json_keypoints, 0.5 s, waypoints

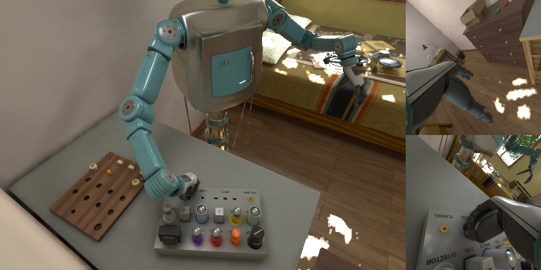R 426 -372 77, 0 -1 -100, -35 94 -1, 19, tips 15 29 124, 24 63 125, 6 64 125. L 396 423 205, 0 0 -100, -100 0 0, 96, tips 15 12 123, 21 -106 124, 4 -106 125. Base. Camera 862 -517 816, -64 32 -70, 47 88 -3
{"right": {"points": [425.8, -371.7, 197.2, 432.8, -390.9, 77.3, 418.8, -354.0, 77.1], "thumb": [14.8, 29.1, 124.1], "index": [24.4, 63.3, 125.4], "middle": [6.2, 63.8, 125.3]}, "left": {"points": [396.5, 423.3, 325.3, 338.5, 423.2, 205.3, 454.5, 423.1, 205.3], "thumb": [15.1, 11.9, 123.1], "index": [21.2, -105.6, 124.3], "middle": [4.1, -106.2, 125.3]}, "base": [0.0, 0.0, 0.000]}

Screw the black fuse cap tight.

{"right": {"points": [424.1, -372.2, 197.6, 419.7, -381.6, 77.6, 428.6, -363.5, 77.6], "thumb": [18.7, 61.0, 110.5], "index": [21.7, 47.3, 119.7], "middle": [5.2, 48.7, 118.5]}, "left": {"points": [396.5, 423.1, 325.4, 338.5, 423.1, 205.4, 454.5, 423.1, 205.4]}, "base": [-0.1, 0.0, 0.000]}
